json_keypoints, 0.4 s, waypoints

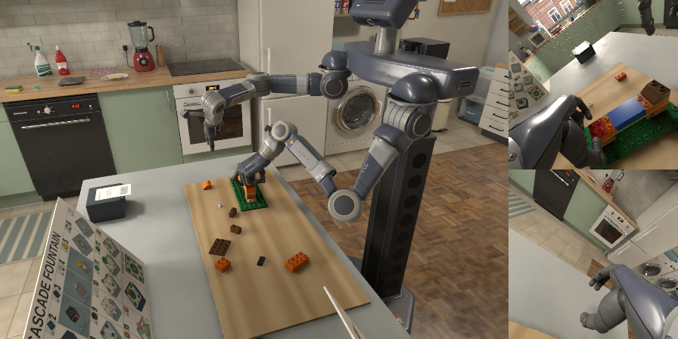R 563 -300 129, -1 0 -100, -9 -100 0, 50, tips 15 14 124, 24 79 126, 7 79 125, -10 40 66, -21 39 59. L 485 -38 70, 0 -10 -99, -100 9 -1, 22, tips 17 -20 107, 17 -70 108, 6 -45 63, -10 -43 56, -22 -42 51. Base. Camera 767 972 699, -25 -84 -47, -95 30 -3
{"right": {"points": [564.1, -299.4, 249.2, 566.3, -264.8, 129.1, 559.9, -334.3, 129.3], "thumb": [14.7, 14.3, 124.4], "index": [23.9, 79.4, 125.8], "middle": [6.8, 78.7, 125.0], "ring": [-9.9, 40.1, 65.9], "little": [-21.1, 39.1, 59.3]}, "left": {"points": [485.4, -25.6, 189.8, 464.0, -36.3, 70.3, 506.3, -40.0, 70.6], "thumb": [16.6, -20.4, 106.9], "index": [16.8, -70.2, 108.0], "middle": [6.4, -45.4, 62.8], "ring": [-9.7, -42.5, 56.2], "little": [-22.1, -41.6, 51.4]}, "base": [0.0, 0.0, 0.000]}

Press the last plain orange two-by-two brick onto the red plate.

{"right": {"points": [563.7, -299.4, 249.5, 565.9, -264.8, 129.4, 559.4, -334.3, 129.6], "thumb": [14.8, 13.5, 124.3], "index": [23.8, 79.5, 125.8], "middle": [6.8, 78.8, 125.0], "ring": [-9.9, 40.1, 66.0], "little": [-21.2, 38.9, 58.4]}, "left": {"points": [535.2, 58.4, 196.7, 510.9, 47.2, 77.0, 561.0, 52.5, 76.9], "thumb": [15.5, -15.4, 106.9], "index": [16.0, -78.5, 108.0], "middle": [6.4, -44.1, 73.0], "ring": [-9.6, -41.0, 62.9], "little": [-21.0, -39.2, 55.6]}, "base": [-0.1, 0.1, 0.000]}
